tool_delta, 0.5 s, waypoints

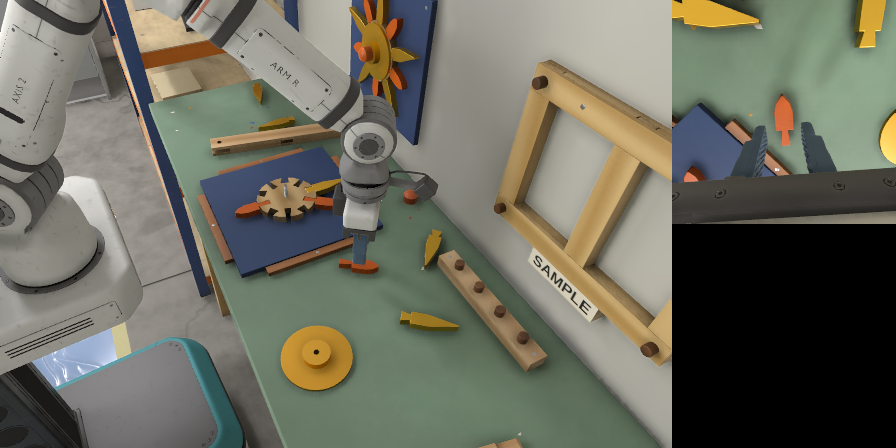R 41 585 540, -1 100 0, -16 0 -99, 35. Camera 639, 0 70 71, 100 0 0

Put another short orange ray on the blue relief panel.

R499500536500500501500
